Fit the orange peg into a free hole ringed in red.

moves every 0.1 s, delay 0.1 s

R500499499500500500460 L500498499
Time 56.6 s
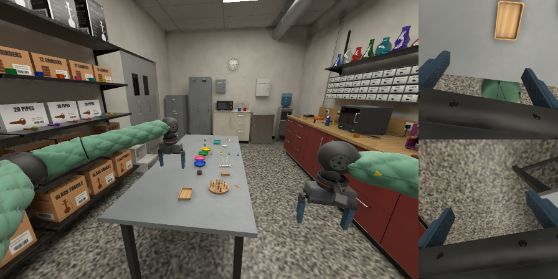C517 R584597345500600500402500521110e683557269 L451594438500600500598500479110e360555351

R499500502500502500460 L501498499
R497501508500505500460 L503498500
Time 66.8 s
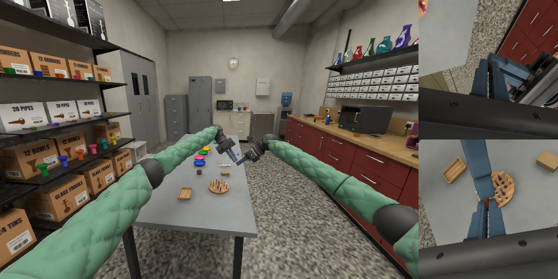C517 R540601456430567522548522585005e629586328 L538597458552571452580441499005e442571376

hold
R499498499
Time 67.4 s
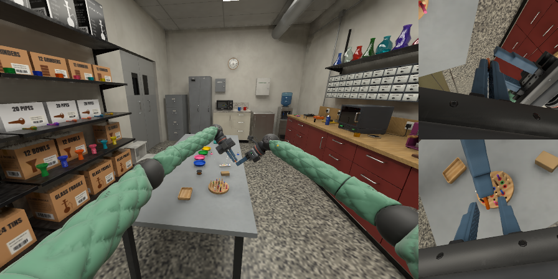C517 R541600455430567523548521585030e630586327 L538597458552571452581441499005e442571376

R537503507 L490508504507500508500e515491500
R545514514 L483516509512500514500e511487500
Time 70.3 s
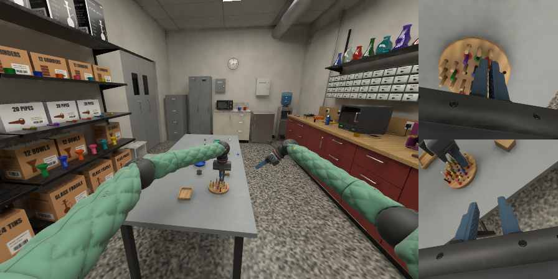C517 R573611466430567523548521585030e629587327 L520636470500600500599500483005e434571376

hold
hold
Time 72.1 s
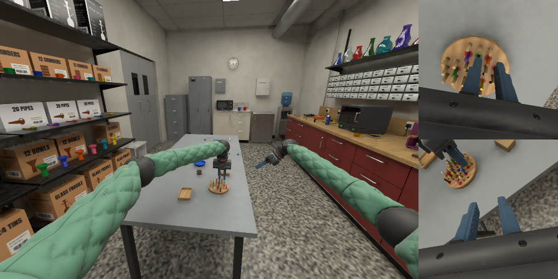C517 R572611466430567523548521585030e630587327 L520632470500600500599500483021e433567376

L500457499500500500500
L499466499
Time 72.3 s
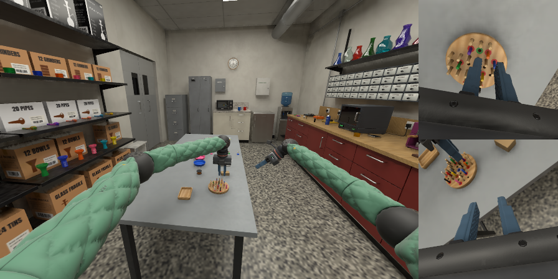C517 R573610466430567523548521585030e630587327 L520624470500600501599500483027e433564376

L499480499
L499491499
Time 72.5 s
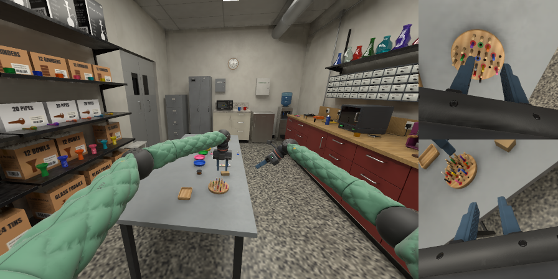C517 R573610466430567523548521585030e630587328 L520617470500600500599500483041e433561376

hold
L499498498
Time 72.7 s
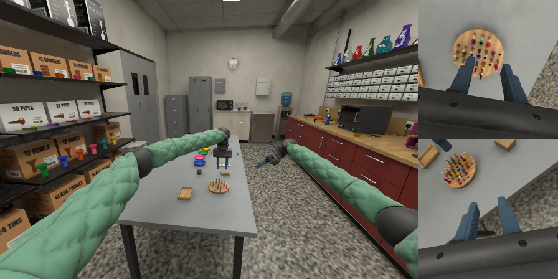C517 R573610466430567523548521585030e629587328 L520615470500600500599500483041e433560376

hold
hold
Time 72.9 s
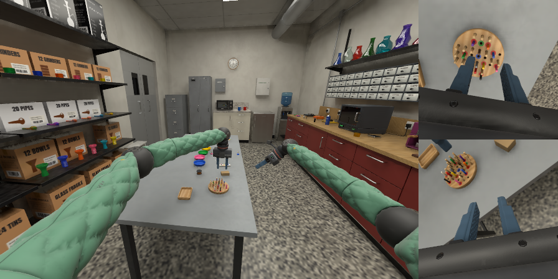C517 R572610466430567523548521585030e629587327 L520615470500600500599500483041e433560376

hold
hold
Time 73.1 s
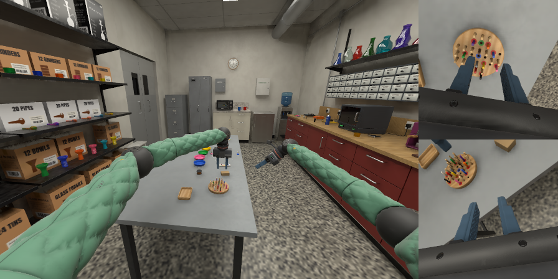C517 R572610466430567523548521585030e630587327 L520615470500600500599500483041e433560376

hold
hold
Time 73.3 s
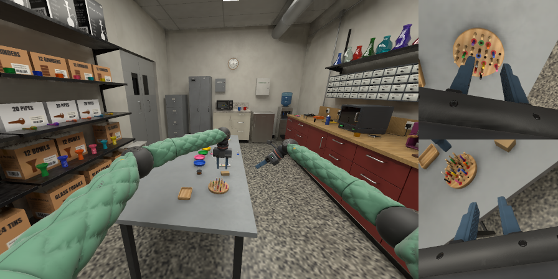C517 R573610466430567523548521585030e629587328 L520615470500600500599500483041e433560376

hold
hold
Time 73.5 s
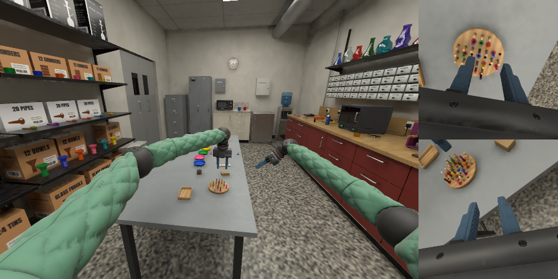C517 R573610466430567523548521585030e629587327 L520615470500600500599500483041e433560376

hold
hold
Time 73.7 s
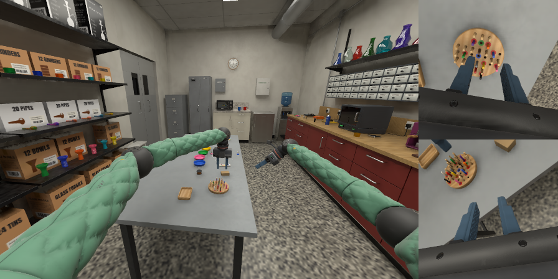C517 R572610466430567523548521585030e629587327 L520615470500600500599500483041e433560376

done
